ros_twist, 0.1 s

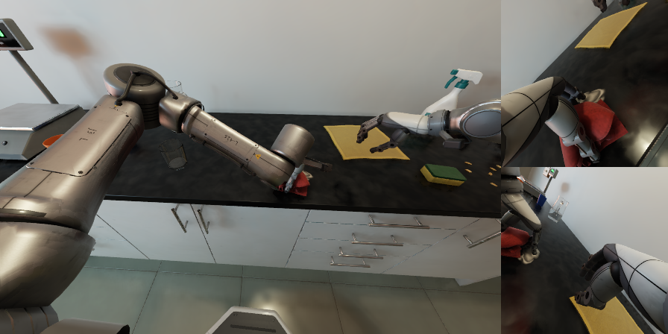R 620 -344 260, 25 24 -94, 67 66 34, 32, tips 15 27 134, 25 75 135, 7 75 136, -11 75 131. L 549 -112 157, 0 0 -100, -95 30 0, 81, tips 9 10 133, 24 -108 136, 7 -66 135, -11 -59 132. Base. Head 5 43. Camera 138 4 582, 73 6 -68, 8 -100 0

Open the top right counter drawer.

right_twist: {linear: {x: 0.000, y: 0.000, z: 0.000}, angular: {x: 0.00, y: 0.00, z: 0.00}}
right_gripper: {position: 0.032}
right_thumb: {thumb_x: 0.000, thumb_y: 0.000, thumb_z: 0.000}
right_index: {index_x: 0.000, index_y: 0.000, index_z: 0.000}
right_middle: {middle_x: 0.000, middle_y: 0.000, middle_z: 0.000}
right_ring: {ring_x: 0.000, ring_y: 0.000, ring_z: 0.000}
left_twist: {linear: {x: 0.000, y: 0.000, z: 0.000}, angular: {x: 0.00, y: 0.00, z: 0.00}}
left_gripper: {position: 0.079}
left_thumb: {thumb_x: 0.000, thumb_y: 0.000, thumb_z: 0.000}
left_index: {index_x: 0.000, index_y: 0.000, index_z: 0.000}
left_middle: {middle_x: 0.000, middle_y: 0.014, middle_z: 0.000}
left_ring: {ring_x: 0.008, ring_y: 0.010, ring_z: 0.000}
cmd_vel: {linear: {x: 0.000, y: 0.000}, angular: {z: 0.00}}
head: {pan: 0.00, tilt: 0.00}
